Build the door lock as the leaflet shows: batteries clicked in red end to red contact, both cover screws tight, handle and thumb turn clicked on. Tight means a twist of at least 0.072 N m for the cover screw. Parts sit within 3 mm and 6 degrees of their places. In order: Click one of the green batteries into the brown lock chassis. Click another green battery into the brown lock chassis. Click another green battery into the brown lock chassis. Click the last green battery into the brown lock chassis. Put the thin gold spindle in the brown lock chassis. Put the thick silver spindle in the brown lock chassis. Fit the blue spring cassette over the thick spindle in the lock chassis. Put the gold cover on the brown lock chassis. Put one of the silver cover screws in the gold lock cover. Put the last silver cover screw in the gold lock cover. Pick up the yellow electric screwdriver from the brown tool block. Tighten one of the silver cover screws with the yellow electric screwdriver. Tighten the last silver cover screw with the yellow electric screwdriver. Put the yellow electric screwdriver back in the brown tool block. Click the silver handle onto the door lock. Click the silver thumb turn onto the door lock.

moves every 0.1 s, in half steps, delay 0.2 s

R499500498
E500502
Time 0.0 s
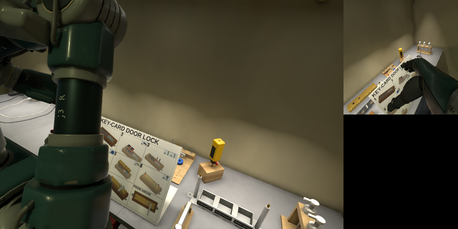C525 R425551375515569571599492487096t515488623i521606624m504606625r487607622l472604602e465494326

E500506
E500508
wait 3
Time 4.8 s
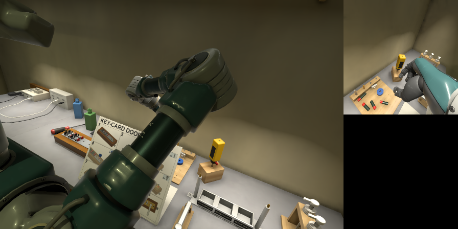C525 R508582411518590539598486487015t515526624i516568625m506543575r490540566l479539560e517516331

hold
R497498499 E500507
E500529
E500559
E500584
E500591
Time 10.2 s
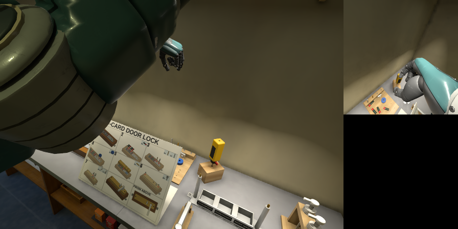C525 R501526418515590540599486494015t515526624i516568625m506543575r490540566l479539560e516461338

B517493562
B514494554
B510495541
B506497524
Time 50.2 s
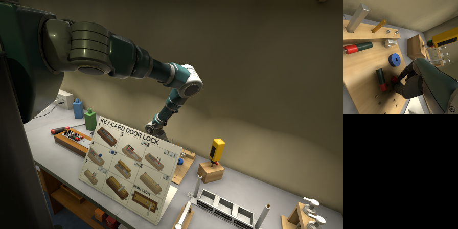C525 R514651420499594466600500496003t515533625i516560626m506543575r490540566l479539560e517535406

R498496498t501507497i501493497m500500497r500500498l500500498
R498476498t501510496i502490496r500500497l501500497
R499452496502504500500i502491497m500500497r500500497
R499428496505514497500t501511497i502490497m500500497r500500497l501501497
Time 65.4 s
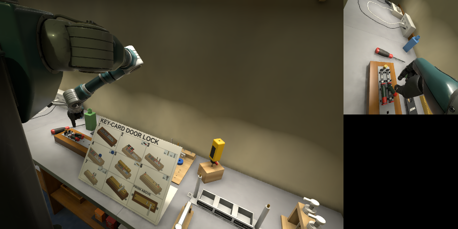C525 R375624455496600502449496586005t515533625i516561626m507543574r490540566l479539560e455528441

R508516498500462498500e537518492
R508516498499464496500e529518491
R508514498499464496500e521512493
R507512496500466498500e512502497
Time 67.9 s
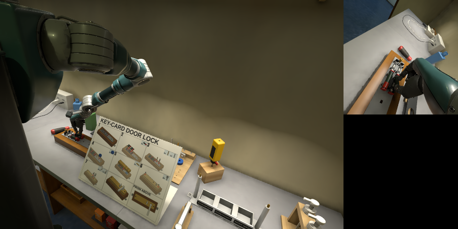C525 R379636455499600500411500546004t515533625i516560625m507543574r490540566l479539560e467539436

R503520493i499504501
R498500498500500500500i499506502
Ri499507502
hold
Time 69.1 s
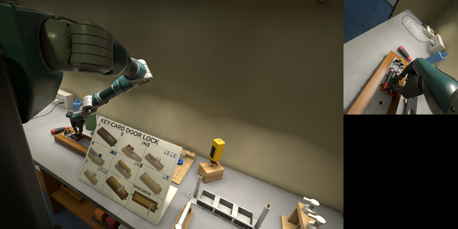C525 R379636456499600500411499546005t515533625i515562625m507543574r490540566l479539560e467540436

R500486498498504500500
R500474500497508503500t501497499i500502500
R503480503493516506500
R505494505487524507500t500497500i500502500
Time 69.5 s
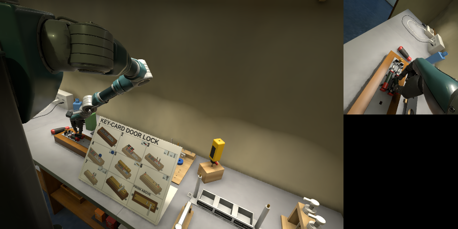C525 R379635456498600499412499547005t515533625i515562625m507543574r490540566l479539560e468539436

R506502507483528508500
R506502507483530506500
R506502507481532506500
R504500507481532506500
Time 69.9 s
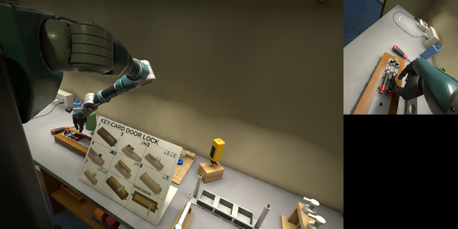C525 R380633457492599490422500563009t515529625i515564625m507543574r490540566l479539560e472541435

R506502507480530504500
R506502509480530504500
R506502509480530502500
R506502507480530502500
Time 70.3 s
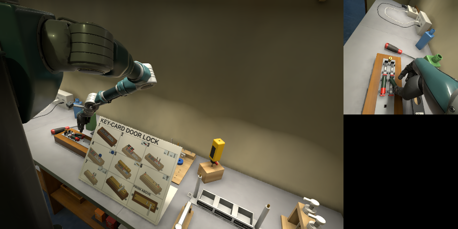C525 R381633459485597479437507577009t515529625i515564625m507543574r490540566l479539560e473543434

R505502505482526500500
R505502505482522500500
R503498503486518501500
R500500502492512500500
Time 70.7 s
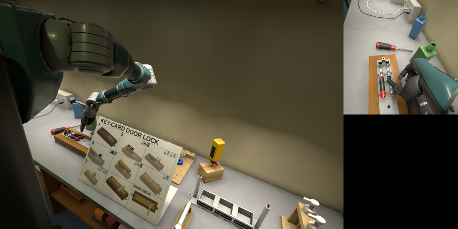C525 R382633461477592467456520588009t515529625i515564625m507543574r490540566l479539560e473543433

R500500500496506499500
hold
hold
hold
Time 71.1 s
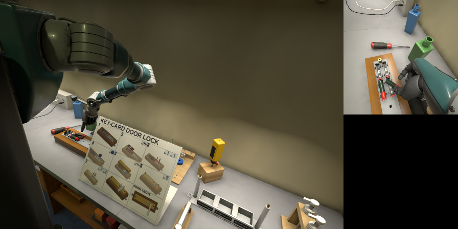C525 R383633462474589463463526589009t515529625i515564625m507543574r490540566l479539560e473543434

R493514489502500500500
R488528484502502498500
R488528484
R492520490
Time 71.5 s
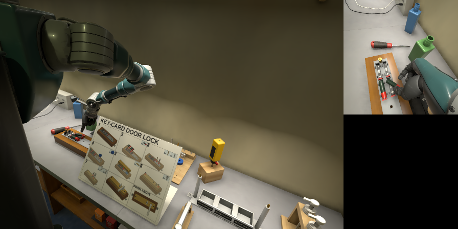C525 R382636460474590464464526590009t515529625i515564625m507543574r490540566l479539560e471546433

R494516491
R494514493
R497508495
hold
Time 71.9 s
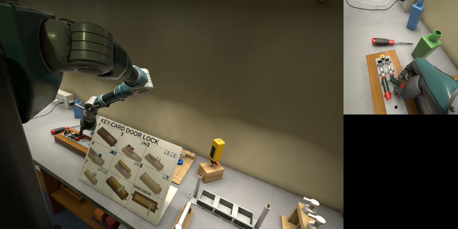C525 R380640459475590464464526590009t515529625i515564625m507543574r490540566l479539560e470548432

hold
Rt500504500i500498500
Rt500506500i500496500
Rt500506500
Rt500506500i500496500
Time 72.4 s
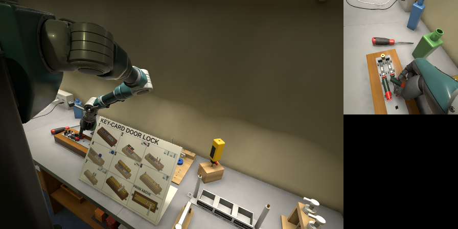C525 R380641459475590464464526590007t515531625i516563625m507543574r490540566l479539560e469549432

Rt500500499i500496500
Rt500503499i500499500
Rt501508497i501495498m500500499r500500499l500500499
Rt501513497i501491497m500500497r500500497l501500497
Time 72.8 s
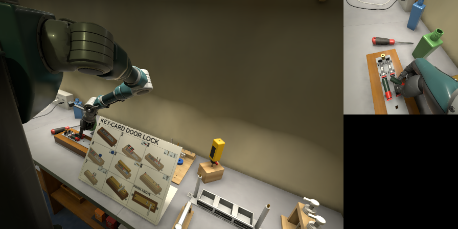C525 R380641459475590464465526590003t515533625i516559626m507543574r490540566l479539560e469549432

hold
Rt501511497m500500497r500500497l501501497
Rm500500497r500500497l501500498
Rm500500497l500500498
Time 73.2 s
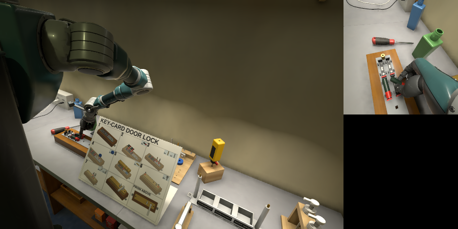C525 R380641458475590464464526590001t515535625i516559625m507543571r490540563l479540557e469549432

Rm500500497r500500497l500500498
R498496498
R498478498502502500500m500500497r500501497l500501498
R495462497503506497500
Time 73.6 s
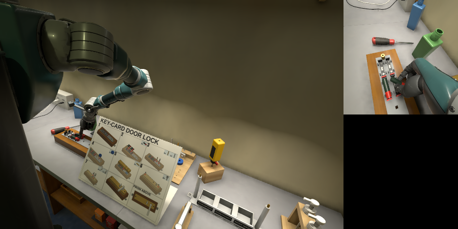C525 R380640459475590464464526590001t515535625i516559625m507544568r490540559l479540554e469549432

R489470496504514491500i502491497m500500497l500501498
R484484500505520485500m500500497r499501498
R478492501506526482500
R476494501506528482500m500501499r499501499l500501499
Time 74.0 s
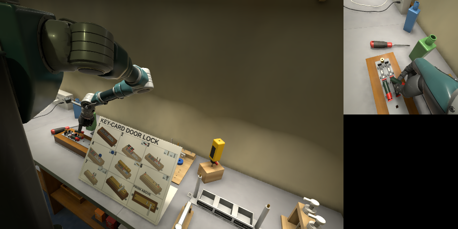C525 R379635459476592468472525593001t515536624i516559626m507544565r490541557l479541552e470547432

R477494499508530482500
R480494500511530483500
R480496500511530483500
R480496500509530484500
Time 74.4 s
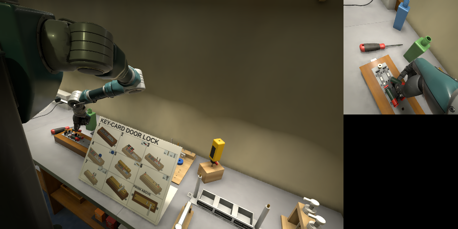C525 R375634460483596477496522597001t515536624i516559626m507544563r490542556l478542551e461549433

R477494499509530486500
R478494501511530485500
R480494500513530487500t503509497m500501499r500501500
R480494500511528487500
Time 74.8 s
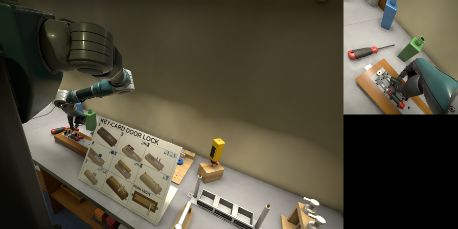C525 R371633461490599487521515597001t515536624i516559626m507545563r490542556l478542551e449551433

R481496498510526490500
R481496498510524492500
R487496499509518494500
R491498498507512494500
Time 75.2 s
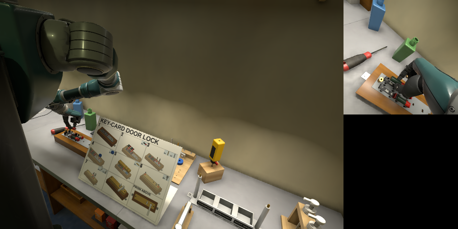C525 R367633462496600496542505591002t516536624i516559626m507546562r490543556l478542551e437553431

hold
hold
R500498500
hold
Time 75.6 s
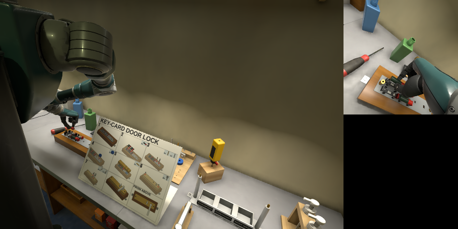C525 R366633462500600500549500587002t516536624i516559626m507546562r490543556l478542551e430554429

Rt500509497i501490496
hold
R499502496e501510494
R500506498e500514492
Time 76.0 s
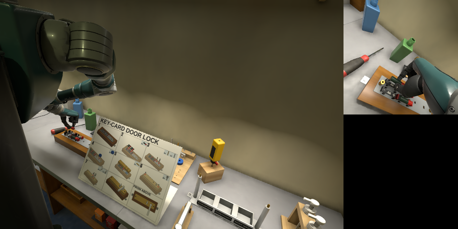C525 R366633462499600500549500587002t516535624i516559625m507546562r490543556l478542551e430554429

R502510498500498498500e500512492
R501510496e498512492
R501510496500498498500e498512492
R502510498e498510492
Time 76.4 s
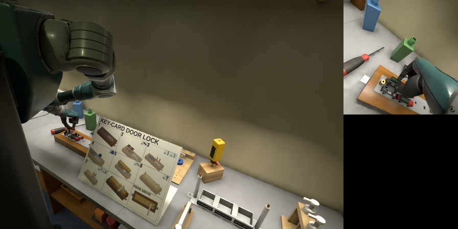C525 R366634462500600500548500588002t516535624i516559625m507546562r490543556l478542551e431556427

R502512498500498498500e498510492
R500512498
R500510498
R500508498
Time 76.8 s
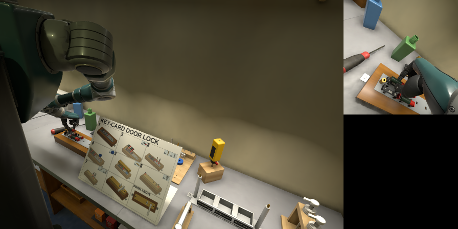C525 R366637462501600499547500588002t516535624i516559625m507546562r490543556l478542551e430559425

R500508498
R500508498
R500508498
hold
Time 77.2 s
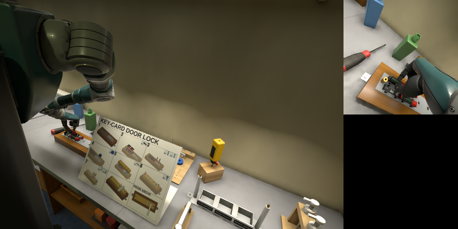C525 R366639462501600499547500588002t516535624i516559625m507546562r490543556l478542551e430559425

R501502496
hold
hold
R502506498t501511497i502489496
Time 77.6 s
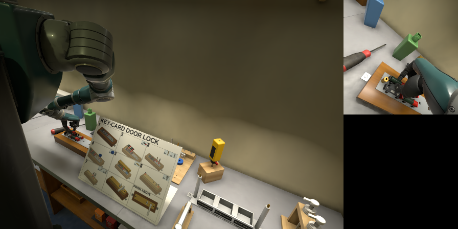C525 R366640462501600500547500588002t516535624i516559625m507546562r490543556l478542551e429560425

R502510498t501515495i502484494m500500501
R501510496t501516495
R501512496i503484494
R501512496
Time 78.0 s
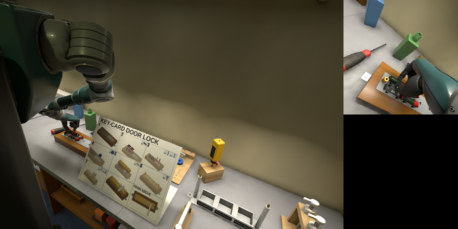C525 R366640462501600500547500588002t516535624i516559625m507545563r490543556l478542551e429560424

R501512496
hold
hold
R500500498500500500500
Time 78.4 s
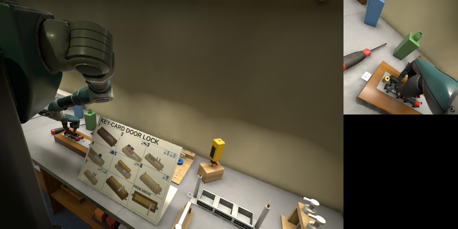C525 R366641462501600500547500588001t516536624i516559625m507545563r490543556l478542551e429560424

hold
hold
hold
R500498498
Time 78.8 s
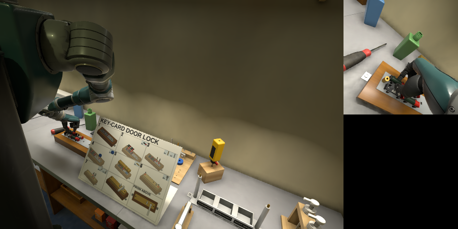C525 R366641462501600500547500588001t516536624i516559625m507545563r490543556l478542551e429560424

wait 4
R500500498t500508497i501492497
Rt500501500i500499500
Rt500499500i500501500
Rt500499500i500502500
Rt500498500i500502500
Rt500498500i500502500
Rt500498500
Rt500497500m500500502r500499502l500499501
Rm500498506l501498503
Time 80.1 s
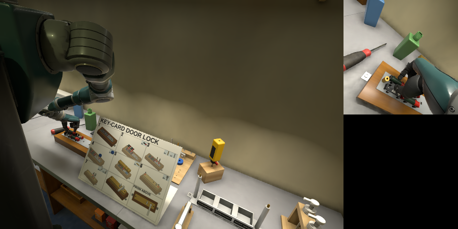C525 R366641462501600500547500588007t516532625i516562625m507546563r490543556l478542551e429560424

Ri499501500m499498508r500498506l501498506
R500490498
R502474498498500500500t499499500m500500502r500499504
R521460503498506500500t500495500i500504500m500500502r500500502l500500502e524474525
R554454511500518500500t500496500m500500502r500500502e542466534
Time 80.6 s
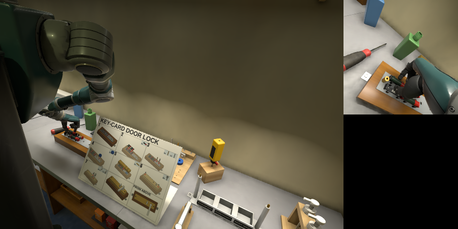C525 R366640462501600500547500588008t516530625i516564625m506543571r490541562l479540556e429560424

R576454518500526500500t500497500m500500502r500500502l500500502e558470532
R586454520500530500500m500500502r500500502
R593456520500532500500
R594458518500534500500r500500501l501499501e568468520
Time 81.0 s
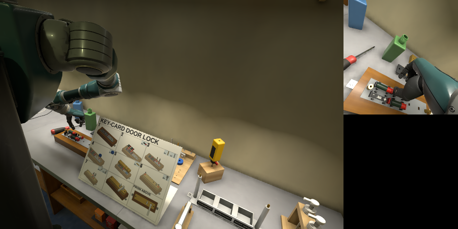C525 R379630465501600499559500581014t515526625i516567625m506543573r490540565l478540559e442553432

R593462514500534498500e565466516
R596468507500534498500e565460514
R598474500500534500500e568460511
R600478496500534500500
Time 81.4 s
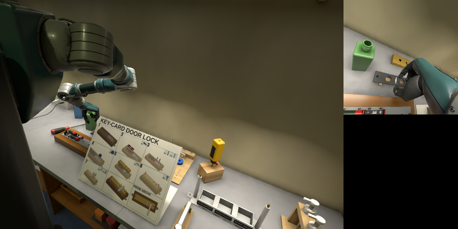C525 R397622469500600499575500566015t515526625i516568625m506543574r490540566l479539560e454548435

R600486490500534498500
R601490484500532498500
R600496480500532500500
R600498478500532500500
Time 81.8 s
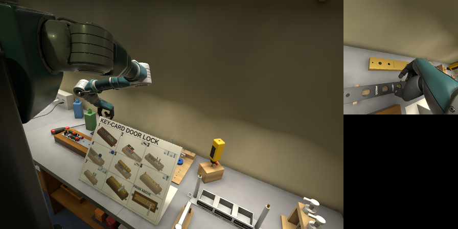C525 R419618468500600500589500545015t515526625i516568625m506543574r490540566l479539560e470541435

R599498476500532498500
R599500476500532498500
R599502474500532500500
R599502474500532500500
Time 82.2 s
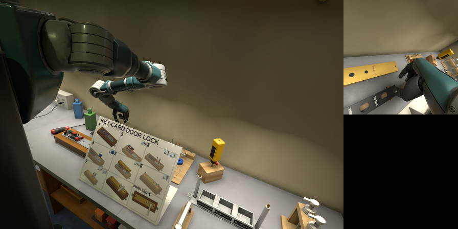C525 R441617464500600500597500522015t515526625i516568625m506543574r490540566l479539560e487540429

R598504472500532500500
R595510466500532500500
R592518461500534498500
R589524458500534498500
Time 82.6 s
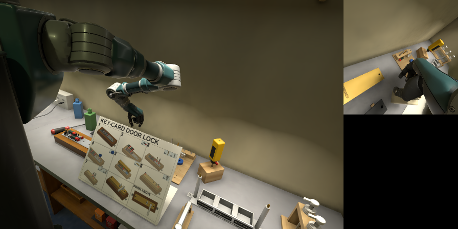C525 R463618459499600500600501498015t515526625i516568625m506543574r490540566l479539560e502537421

R586532452500534500500
R580538447502532500500
R576542444502532500500
R573546443500532500500
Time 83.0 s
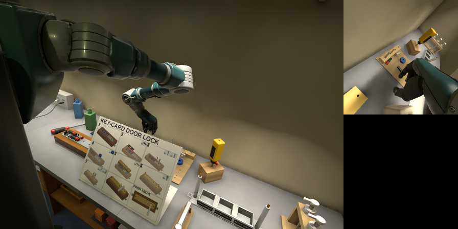C525 R483624450499600500596501472015t515526625i516568625m506543574r490540566l479539560e513536411

R568546446500530500500
R558540450500528500500
R546532459500522500500
R534522470500516500500
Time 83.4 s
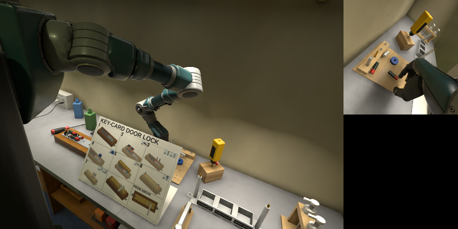C525 R501635437499600501585501448015t515526625i516568625m506543574r490540566l479539560e520536401

R520512481500508500500
R508504492
R499500496
hold
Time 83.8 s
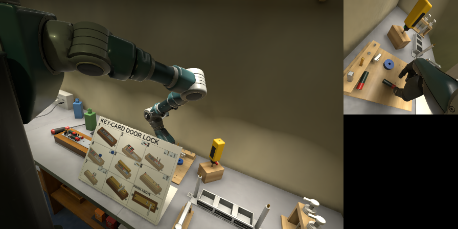C525 R508639432499600501580501440015t515526625i516568625m506543574r490540566l479539560e521536398

hold
R500516502500502498500
R501532506
R501540506
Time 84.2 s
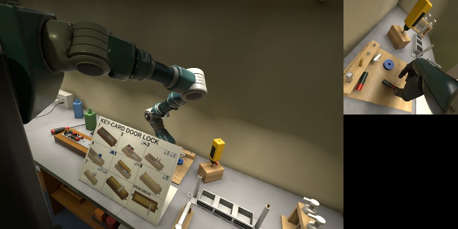C525 R508640432499600500580501440015t515526625i516568625m506543574r490540566l479539560e521536398

R501540504500500498500
R498534500
R498526498
R500512498
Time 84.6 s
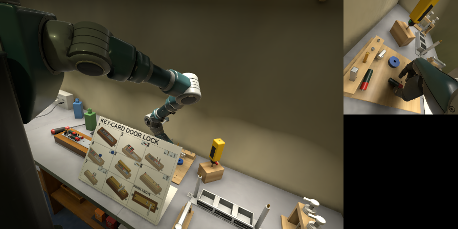C525 R508649434500600499579499439015t515526625i516568625m506543574r490540566l479539560e518542401

hold
Ri499500500
Rt500503500i499498500
Rt500505500i500496500
Rt500506500i500496500
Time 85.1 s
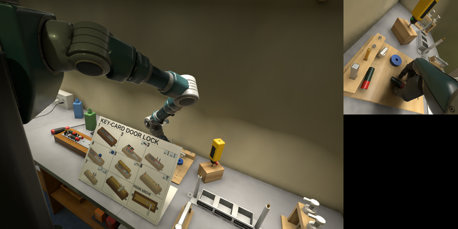C525 R508651434500600500579500439015t515526624i515568625m506543574r490540566l479539560e516544402

Rt500506500i500495500
R499502496t500506499i500496500
Rt500506499i500495500
Rt500506499i500495500
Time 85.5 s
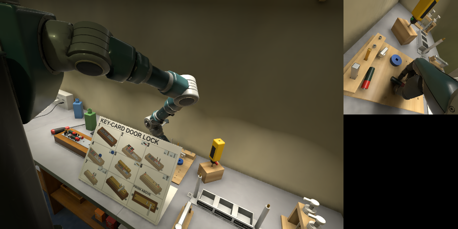C525 R508651434500600500579500439008t515530625i515563625m506543574r490540566l479539560e516544402

Rt500505500i501495500
Rt500501500i500499500
Rt501505498i501495498m500500499r500500499l500500499
Rt501509497i502491497m500500497r500500497l500500497
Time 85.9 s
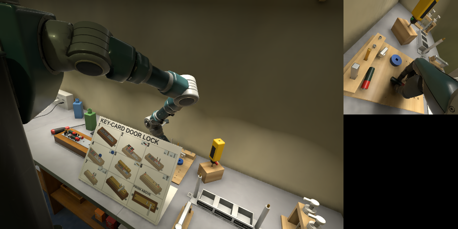C525 R508651434500600500579500439003t515533625i516559626m506543574r490540566l479539560e516544402

Rt501511497i501490497l501500497
Ri501491497m500500497r500500497
R499496496m500500497r500500497l501501497
R496478499m500500497
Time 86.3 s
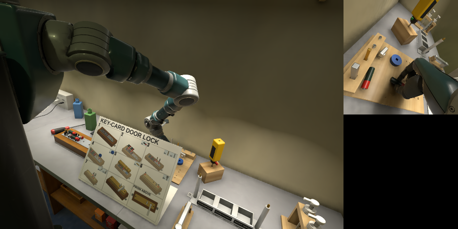C525 R508651434500600500579500439002t515533624i516557625m507543572r490540563l479539557e516544402

R491456504500496500500t501511497m500500497r500500497l500500498
R471438517500488500500m500500497r500501497l500500498
R451430529500478500500
R439426540500474500500m500500497r500501498l500501498
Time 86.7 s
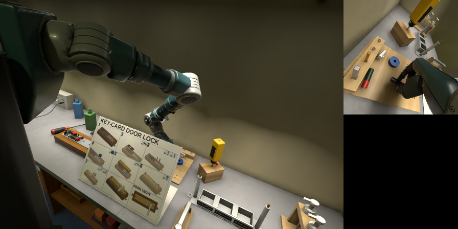C525 R507645435500600500581500441002t515534624i516558625m507544568r490540560l479539554e518541401

R437426541500472500500
R435426541500472500500
R435426541500472500500m500501498r500501499l500501499
R433428542500470500500
